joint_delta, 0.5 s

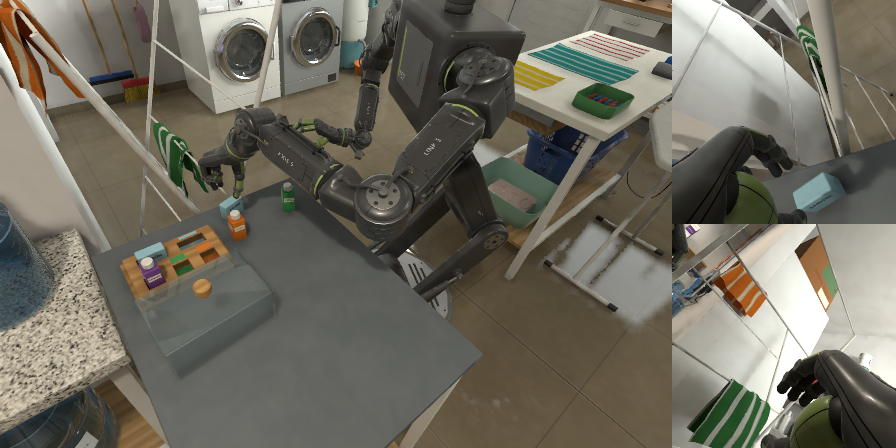R joints -5 55 -70 103 -98 -82 134, 336 -260 818, 91 -1 -42, 42 -1 91, 45, tips 15 17 125, 21 77 125, 4 77 125, -12 77 122, -28 79 110. L joints 64 37 -67 96 57 -62 9, 552 105 935, 9 9 -99, -71 70 0, 43, tips 15 -18 124, 23 -76 125, 6 -76 125, -10 -40 66, -22 -39 60. Torso joints 448. Base. Camera 471 817 1495, -19 -69 -70, -98 20 6

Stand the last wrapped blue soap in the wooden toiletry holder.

R500501500501500500499499t500500500i500500500m500501500r500500500l500500500 L492498490492502519486498t500497500i500500500m500501500l500500499 B500500500
